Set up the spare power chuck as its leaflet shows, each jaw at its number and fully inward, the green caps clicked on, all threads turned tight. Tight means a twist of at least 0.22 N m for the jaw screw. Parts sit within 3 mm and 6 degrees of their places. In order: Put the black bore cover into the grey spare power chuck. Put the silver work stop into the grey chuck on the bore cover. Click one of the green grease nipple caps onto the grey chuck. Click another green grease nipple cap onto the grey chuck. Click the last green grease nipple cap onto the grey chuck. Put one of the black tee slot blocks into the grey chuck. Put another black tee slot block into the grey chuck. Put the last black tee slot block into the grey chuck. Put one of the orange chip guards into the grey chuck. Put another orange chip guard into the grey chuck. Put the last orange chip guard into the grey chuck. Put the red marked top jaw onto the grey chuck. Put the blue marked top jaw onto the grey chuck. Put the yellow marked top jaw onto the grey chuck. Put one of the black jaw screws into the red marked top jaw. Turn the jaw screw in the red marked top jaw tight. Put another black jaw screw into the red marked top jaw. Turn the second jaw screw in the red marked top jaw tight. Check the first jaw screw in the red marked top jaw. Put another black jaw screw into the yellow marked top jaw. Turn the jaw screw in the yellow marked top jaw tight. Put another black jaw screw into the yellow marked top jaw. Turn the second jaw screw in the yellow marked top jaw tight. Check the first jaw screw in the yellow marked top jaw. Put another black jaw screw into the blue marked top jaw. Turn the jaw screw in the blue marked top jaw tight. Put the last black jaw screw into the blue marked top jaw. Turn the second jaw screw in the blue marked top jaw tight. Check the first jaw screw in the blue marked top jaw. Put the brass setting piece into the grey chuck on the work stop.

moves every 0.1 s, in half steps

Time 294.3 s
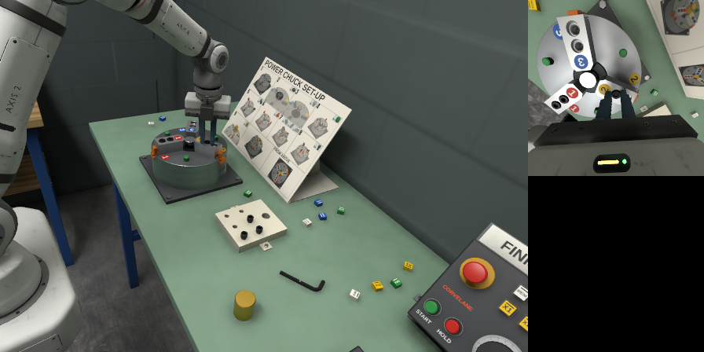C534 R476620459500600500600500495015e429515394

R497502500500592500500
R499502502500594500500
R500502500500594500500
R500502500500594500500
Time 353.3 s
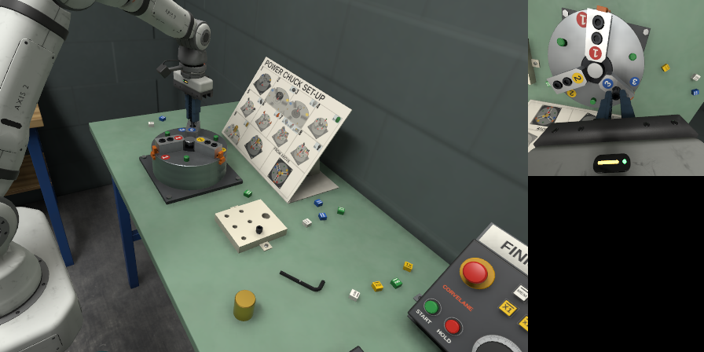C534 R463615480500600500425500566013e425519404

R502504501
R500508500
R500508500
R498508499
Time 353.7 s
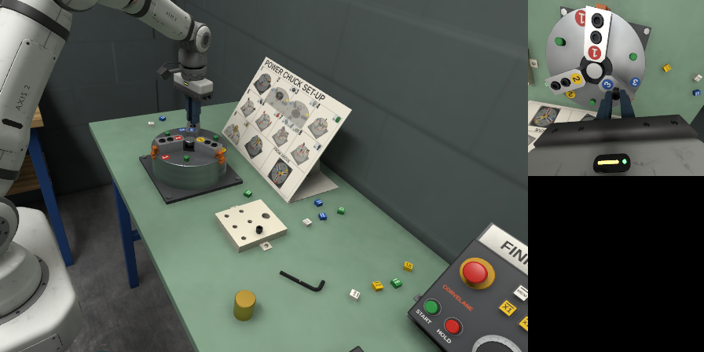C534 R464617480500600500425500566013e425520405

R498510499
R500510500
R500508500
R500508500
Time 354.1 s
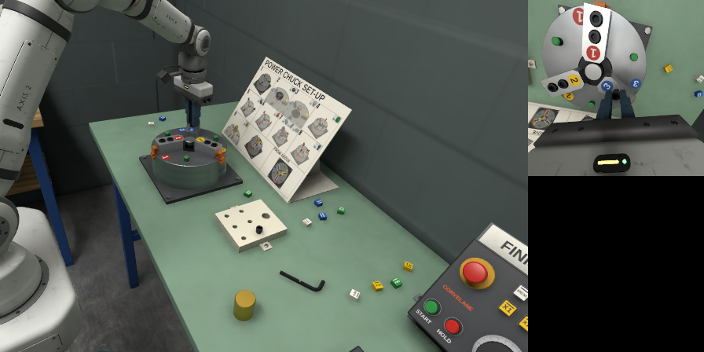C534 R463619480500600500425500566013e425520406

R498508499
R498508499
R501506498
R500500500
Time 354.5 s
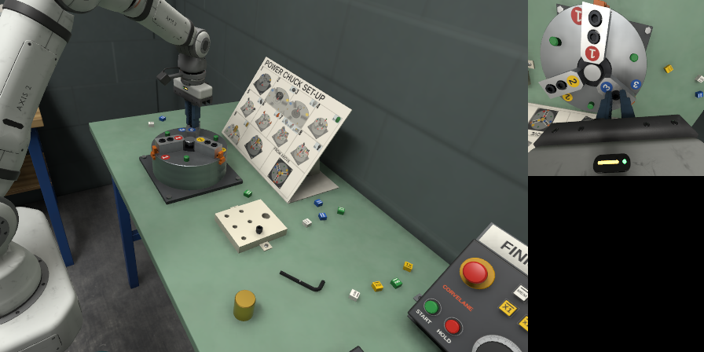C534 R463620480500600500425500566013e426520406

hold
hold
hold
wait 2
R501500498500548500500
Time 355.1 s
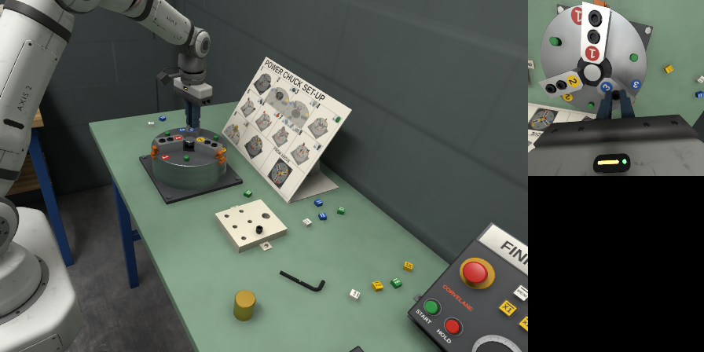C534 R463620480500600500428500569013e426520406

R501500498500598500500
R500500497500618500500
R500502497500618500500
R501502498500618500500
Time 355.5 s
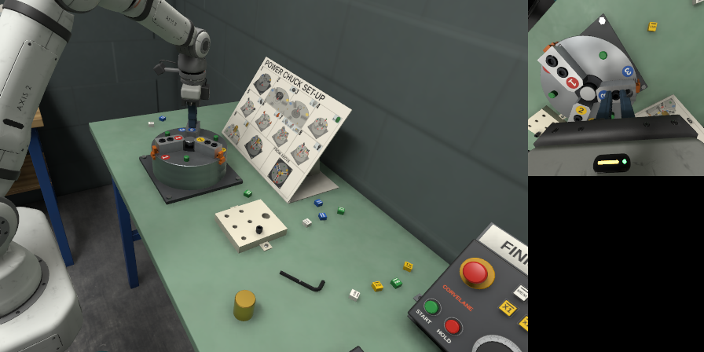C534 R463620480500600500507500600013e426520406

R501502498500618500500
R501502498500620500500
R501502498500620500500
R501502498499618502500
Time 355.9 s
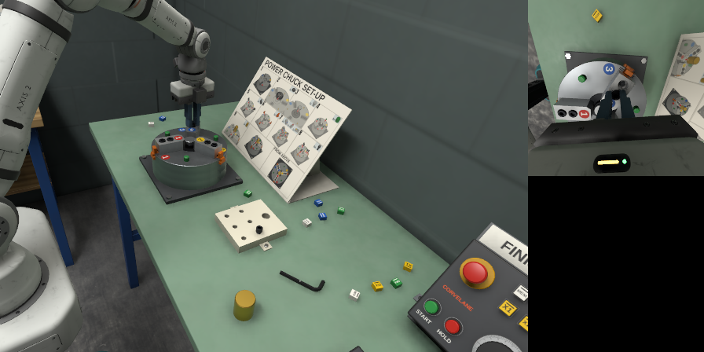C534 R463620480500600501582500557013e426520406

R501502498499618502500
R500502497498618499500
R500502497498618499500
R500502497499620502500
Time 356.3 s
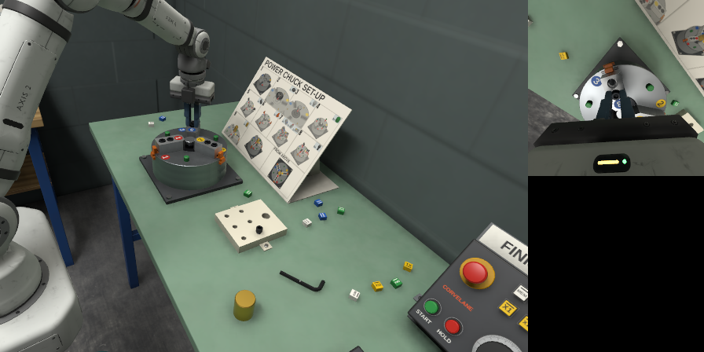C534 R463620480500600500596500472013e425520406

R501502498499620502500
R501502498500618500500
R500502497500618500500
R500502497500618500500
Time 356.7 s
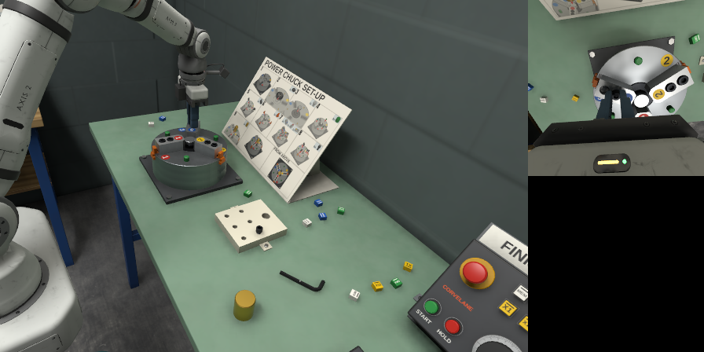C534 R463620480500600501538501408013e426520406

R500502497499618502500
R501502498499618502500
R501502498500620500500
R500502497500620500500
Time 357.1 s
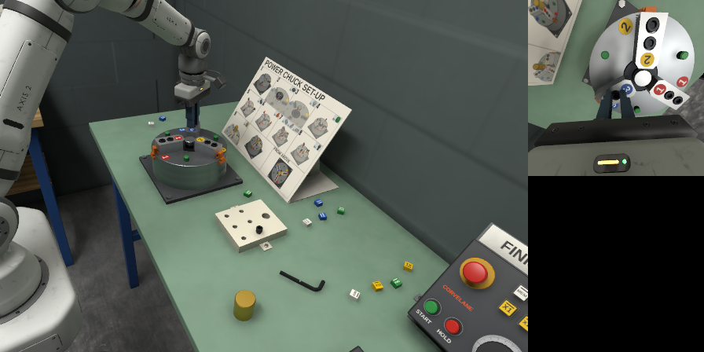C534 R463620480500600501452501412013e426520406

R500500497500618500500
R501502498497618500500
R501502498497618500500
R501500498500618500500
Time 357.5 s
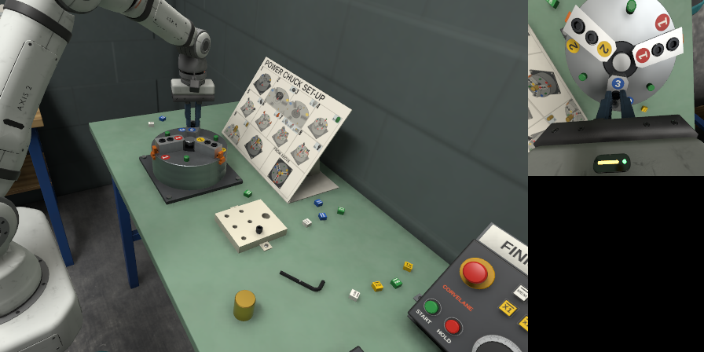C534 R463620480500600500402500482013e426520406

R500500497500610500500
R501500498500570500500
R501500498498526499500
hold
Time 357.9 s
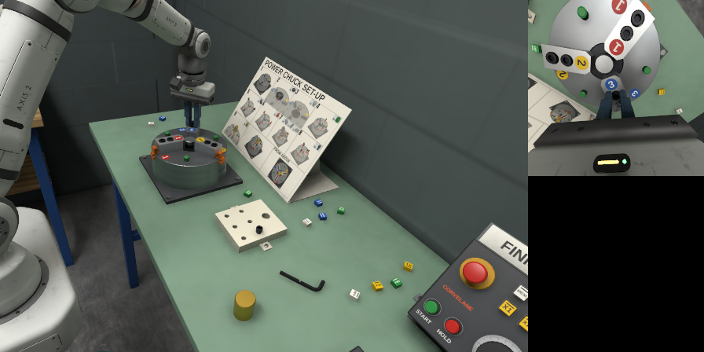C534 R463620480500600500403500524013e426520406

hold
R501500498500498500510
R501500498500498500508
hold
R501500498498500499500
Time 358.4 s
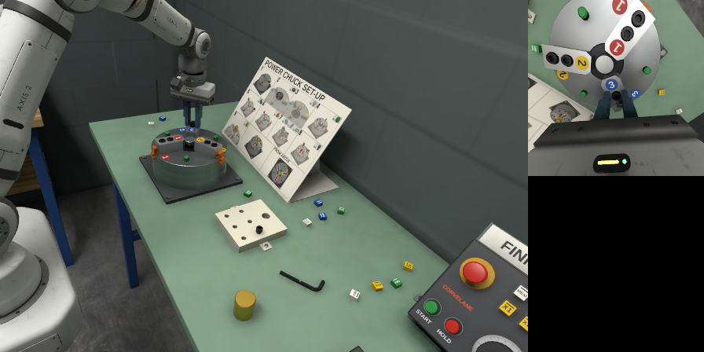C534 R463620480500600500403500524021e426520406

hold
R499492502
R499484502500492500500
R499488502500450500500
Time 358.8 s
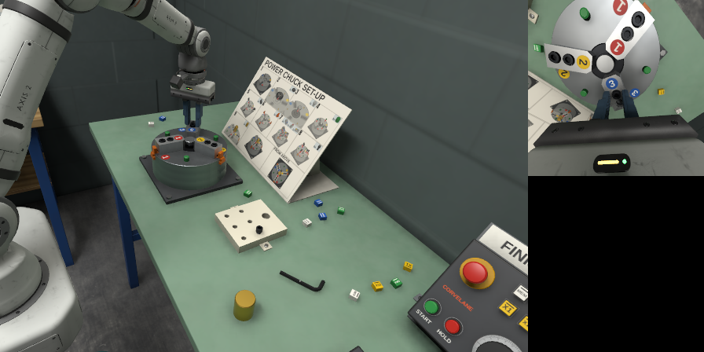C534 R463618480500600500402500522021e425520405

R498496499500404500500
R500500500500384500500
R500500500500382500500
R500500500500382500500
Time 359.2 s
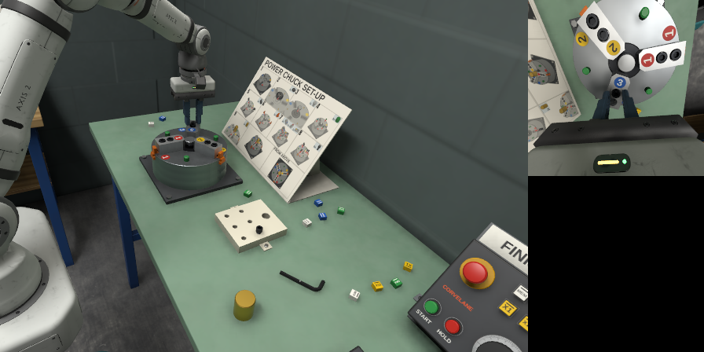C534 R463618480500600500416500446021e425520405

R498500499500380500479
R500498497500380500500
R500498500500380500500
R500500500500380500500
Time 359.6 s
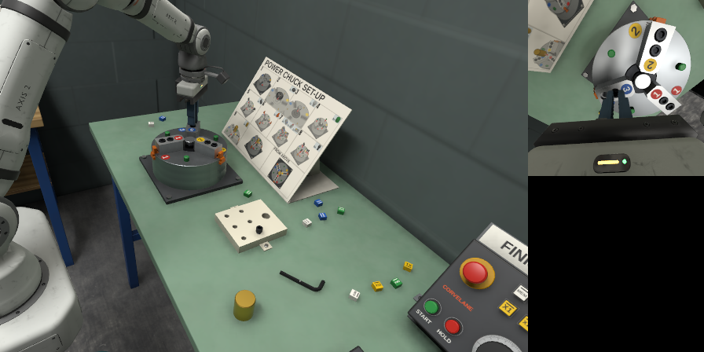C534 R463618480500600500490500401004e425520405

R500502500498382499500
R500500500498382499500
R500498500500380500500
R500500500500380500500
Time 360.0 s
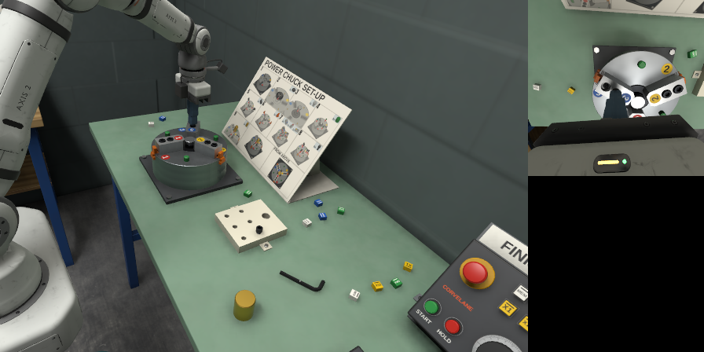C534 R463618480500600500571500430000e425520405

R500500500500380500500
R500500500500380500500
R500498500500382500500
R500498497500382500500
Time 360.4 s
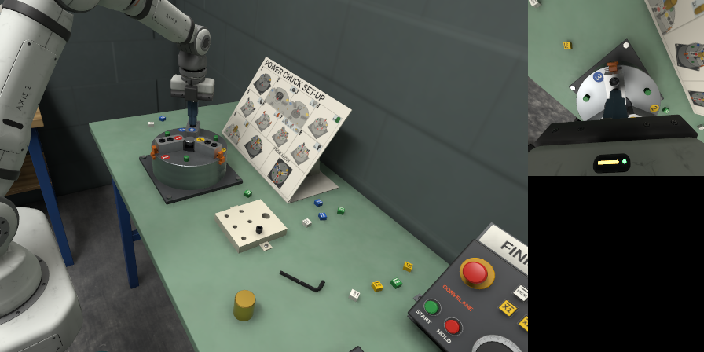C534 R463618480500600500599500512000e425520405

R500500500500380500500
R500500500501380498500
R500500500501380498500
R498498499498380499500
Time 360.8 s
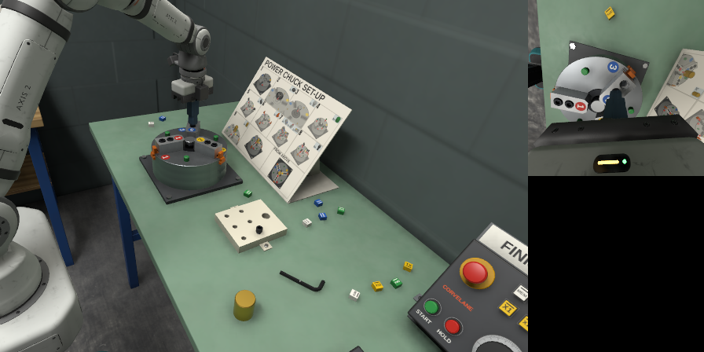C534 R463618480500600500552500585000e425520405

R500500500498382499500
R500500500500382500500
R500500500500380500500
R500500500500380500500
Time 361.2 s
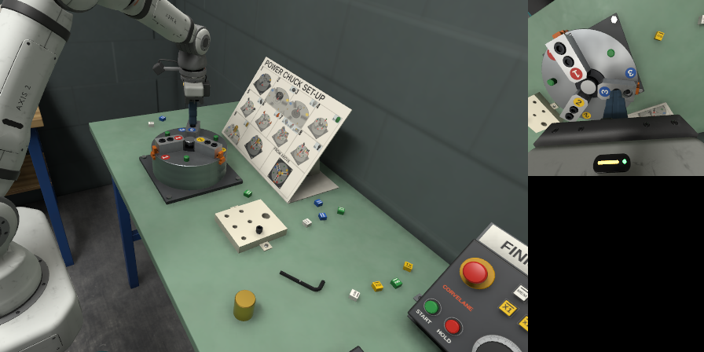C534 R463618480500600500466500594000e425520405

R500502500500388500500
R500510500500430500500
R500520500500484500500
R500520500500544500500
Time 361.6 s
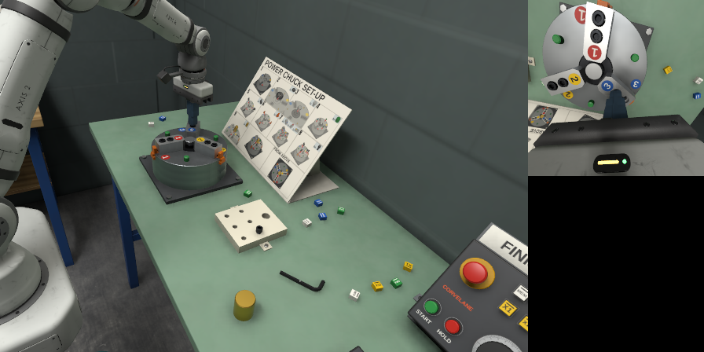C534 R463618480500600500424500565000e425520406

R500520500499588502500
R500520500499608502500
R500520500500614500500
R500520500500614500500
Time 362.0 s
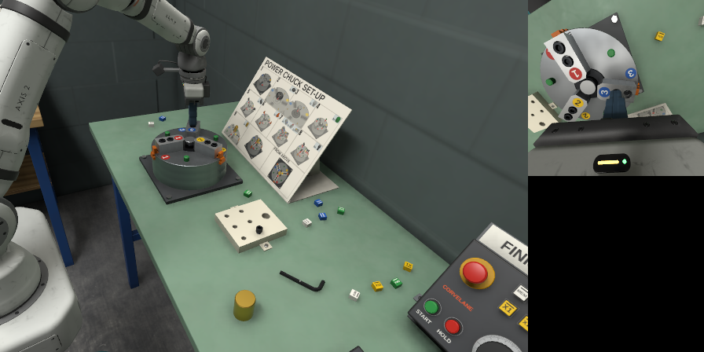C534 R463619480500600501486499599000e425520406

R500520500499614502500
R500520500499614502500
R500520500499614502500
R501520498499612502500
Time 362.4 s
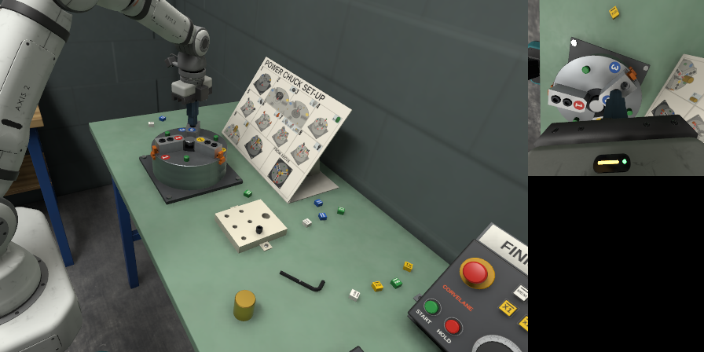C534 R463619480500600500564499577000e425520406

R501520498499614502500
R501520498499614502500
R501520498499614502500
R501520498499614502500
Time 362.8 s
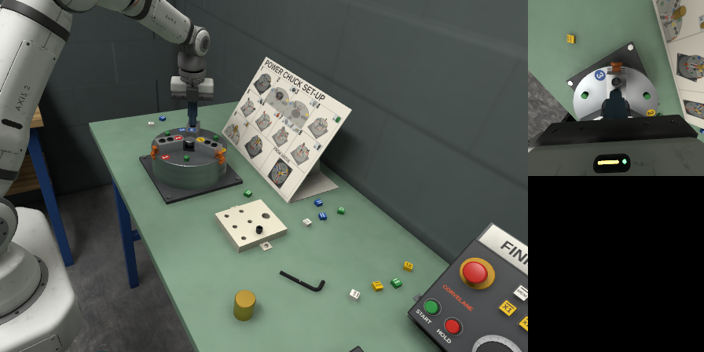C534 R463619480500600501600500504000e425520406

R501520498499614502500
R501520498499614502500
R501520498499612502500
R501520498499612502500
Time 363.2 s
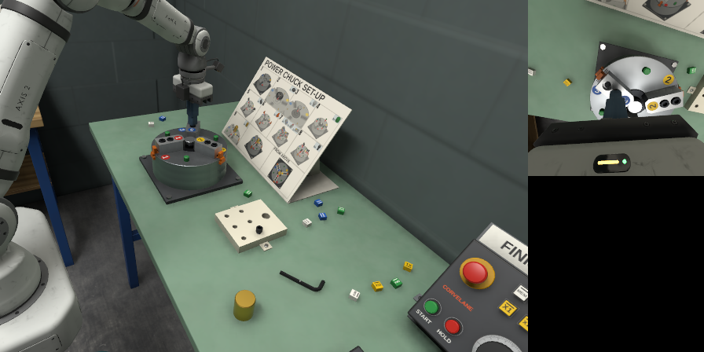C534 R463619480500600501570501429000e426520406

R501520498499614502500
R501520498499614502500
R500520497499614502500
R500520497499614502500
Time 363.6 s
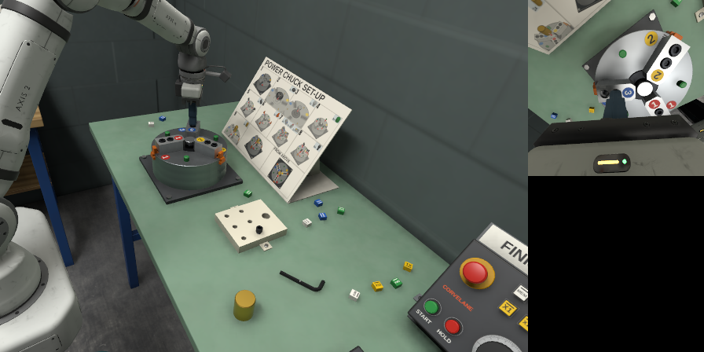C534 R463619480500600501495501400000e426520406

R500520497499614502500
R500520497499614502500
R500520497499614502500
R500520497499614502500
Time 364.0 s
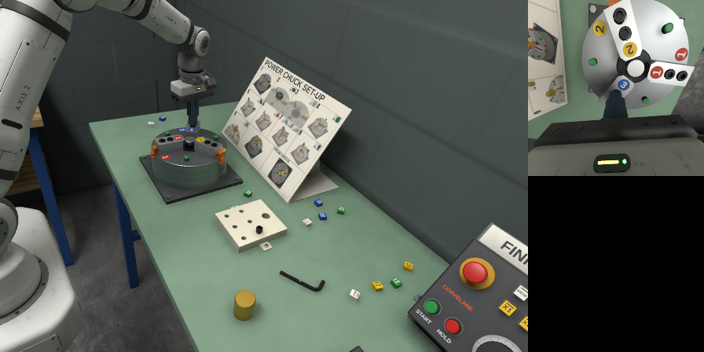C534 R463619480500600501422501437000e425520405

R500520497499612502500
R500520497499612502500
R498520499499606502500
R498520499499568502500
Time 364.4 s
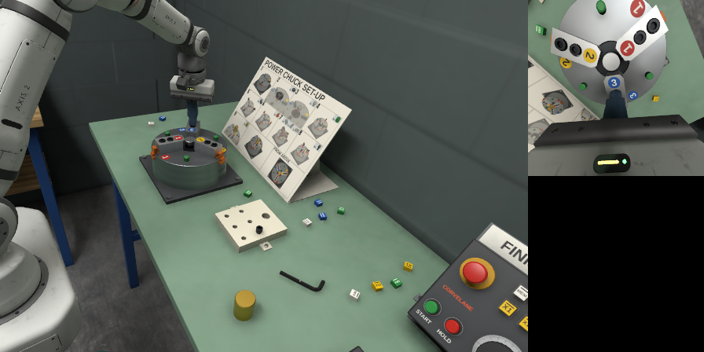C534 R463619480501600501401501513000e425520405

R498520499499526502500
hold
hold
R498508499
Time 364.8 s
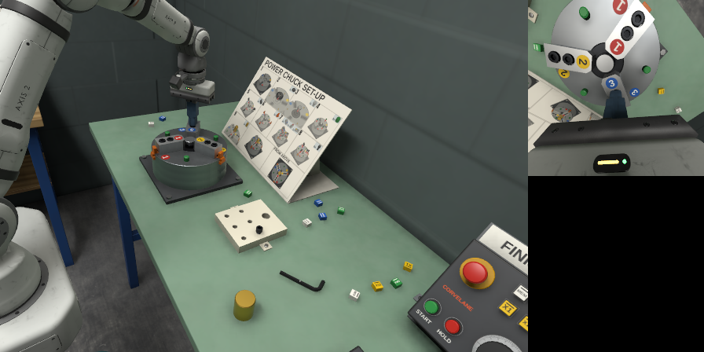C534 R463619480501600501403500523000e425520406

R498498499499494502500
R498496499499456502500
R500496500500414500500
R500498500500394500500
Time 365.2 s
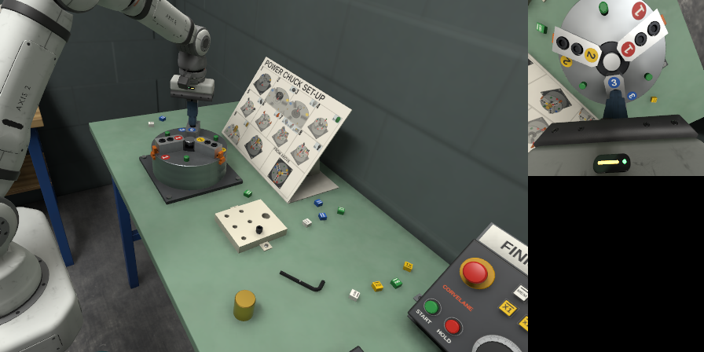C534 R463618480500600500400500491000e425520405

R500500500500390500500
R500500500500388500500
R500500500500388500500
R500500500501390498500
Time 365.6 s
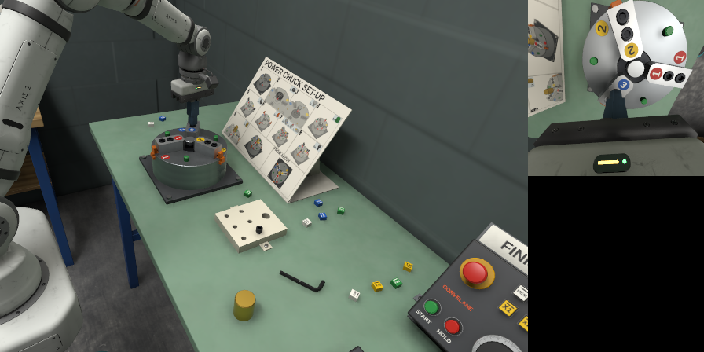C534 R463618480499600500440500420000e425520405

R501500498501390498500
R498498499498388499500
R500500500498388499500
R500500500500390500500
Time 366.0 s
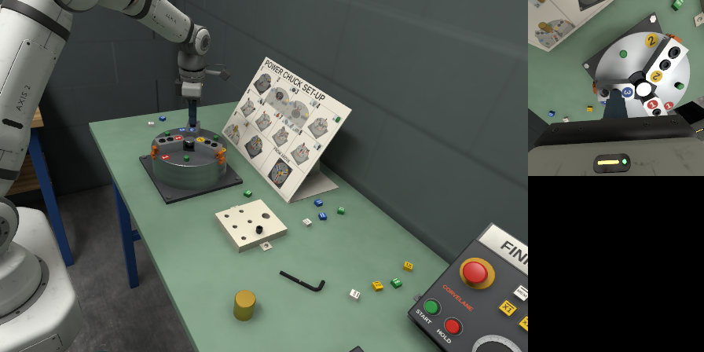C534 R463618480500600500519500402000e425520405

R501500498500390500500
R500500500500390500500
R500500500498390499500
R500500500498388499500
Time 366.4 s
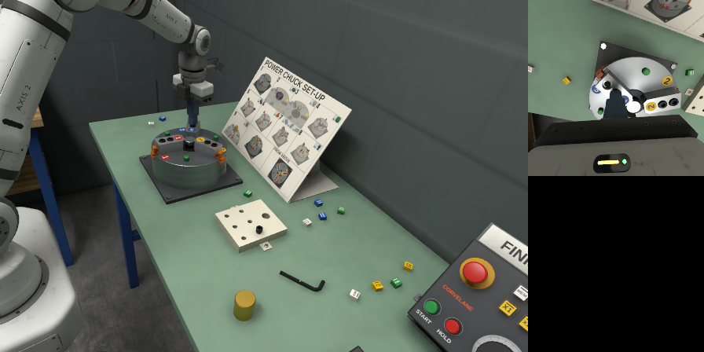C534 R464618480500600500585500448000e425520405

R498500499500388500500
R498500499500390500500
R500500500500390500500
R500500500500388500500
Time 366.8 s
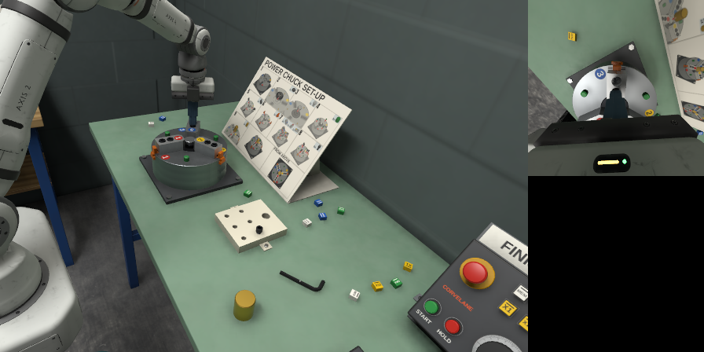C534 R463618480500600500596500528000e425520405

R500500500500390500500
R500500500500390500500
R500500500500388497500
R500500500501388498500
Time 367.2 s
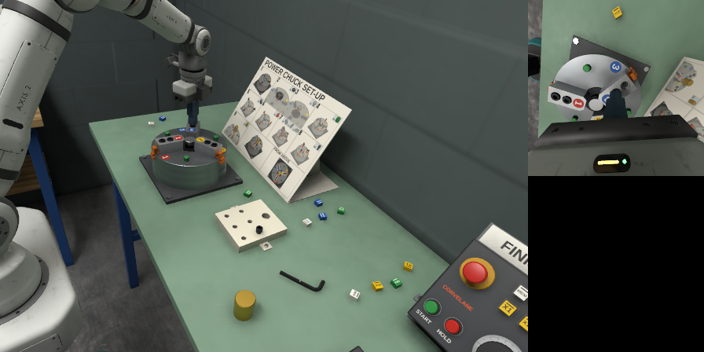C534 R463618480500600500543500590000e425520405

R498498499500390500500
R500500500500390500500
R500500500500390500500
R500500500500390500500
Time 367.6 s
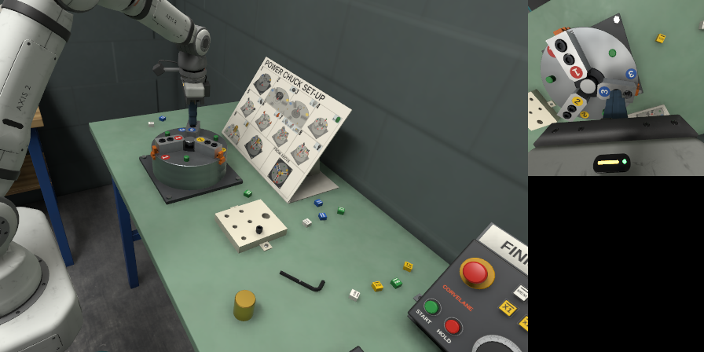C534 R463618480500600500463500593000e425520405

R500500500500396500500
R500510500500434500500
R500520500500484500500
R500518500500544500500
